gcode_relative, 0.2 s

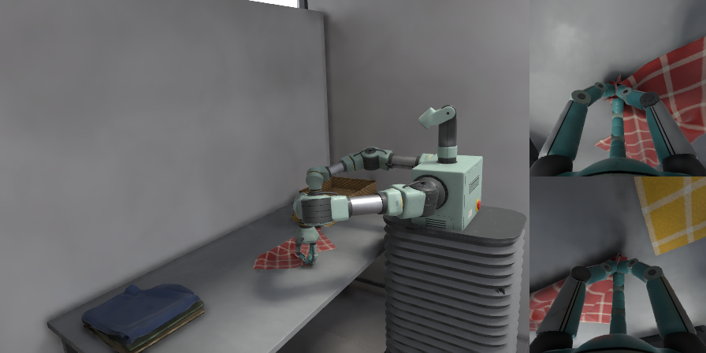R 602 0 811, 0 0 -100, -85 -52 0, 1, tips 0 -9 146, 7 3 145, -7 6 146. L 443 315 796, 1 0 -100, 74 68 0, 3, tips 0 5 147, 9 -7 146, -11 -6 143. Base. Camera -368 1459 1492, 64 -73 -24, -76 -64 -8

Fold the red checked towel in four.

T1 G91 G1 X-0.8 Y1.7 Z5.7 A0.1 B0.2 C-0.9 S44.1
T2 G91 G1 X1.5 Y-1.5 Z6.8 A-0.1 B0.1 C-0.1 S41.6
